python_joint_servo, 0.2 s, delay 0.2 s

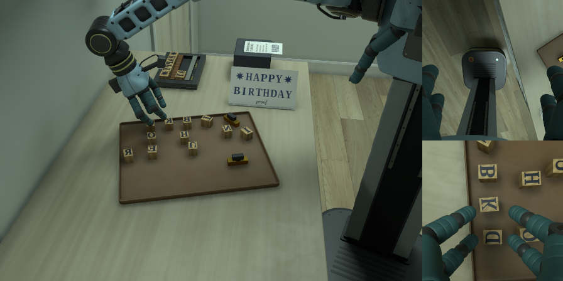R joints -63 139 -40 57 -160 -81 -98, 324 -594 58, -23 35 -91, 83 56 0, 34, tips 19 -25 131, 19 25 131, -19 25 131, -19 -25 131. L joints 125 -1 -93 71 -55 98 -16, 404 -80 326, 0 0 -100, 0 -100 0, 112, tips 19 66 131, 19 -66 131, -19 -66 131, -19 66 131. Torso joints 648. Base. Camera 1010 -82 629, -70 -37 -61, -47 88 1
right.servo_j([-1.092, 2.424, -0.696, 1.003, -2.795, -1.415, -1.714])
right.gripper.move(0.034)
right.move_thumb(0.019, -0.025, 0.131)
right.move_index(0.019, 0.025, 0.131)
right.move_middle(-0.019, 0.025, 0.131)
right.move_ring(-0.019, -0.025, 0.131)
left.servo_j([2.183, -0.018, -1.626, 1.243, -0.969, 1.703, -0.285])
left.gripper.move(0.112)
left.move_thumb(0.019, 0.066, 0.131)
left.move_index(0.019, -0.066, 0.131)
left.move_middle(-0.019, -0.066, 0.131)
left.move_ring(-0.019, 0.066, 0.131)
torso.move(0.648)
base.move(0.000, 0.000, 0.000)

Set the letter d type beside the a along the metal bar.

right.servo_j([-1.128, 2.410, -0.672, 0.991, -2.789, -1.396, -1.715])
right.move_middle(-0.019, 0.024, 0.131)
right.move_ring(-0.019, -0.024, 0.131)
left.servo_j([2.183, -0.018, -1.626, 1.244, -0.969, 1.703, -0.285])
